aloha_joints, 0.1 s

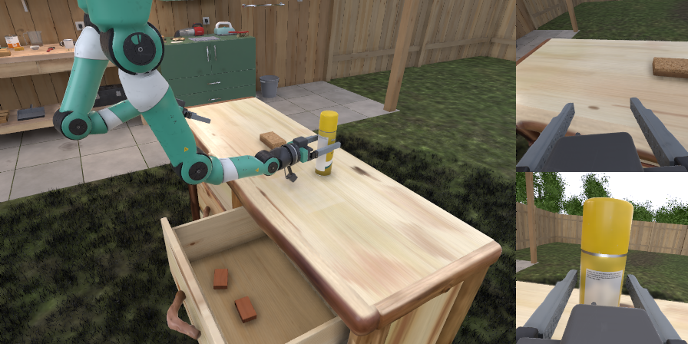R joints -5 11 71 0 10 0, 559 -149 1034, 100 9 3, 9 -100 0, 70. L joints 17 -39 140 0 -39 0, 273 284 1020, 84 26 -48, 29 -96 0, 80. Torso joints 387. Base. Camera -100 -913 1495, 40 76 -51, 88 -47 0
[0.301, -0.681, 2.437, 0.003, -0.686, -0.008, 1.00, -0.091, 0.191, 1.241, -0.006, 0.172, 0.006, 0.87, 0.387, 0.000, 0.000, 0.000]

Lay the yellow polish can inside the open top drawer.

[0.301, -0.680, 2.450, 0.003, -0.700, -0.007, 1.00, -0.091, 0.187, 1.260, -0.006, 0.157, 0.007, 0.87, 0.380, 0.000, 0.000, 0.000]
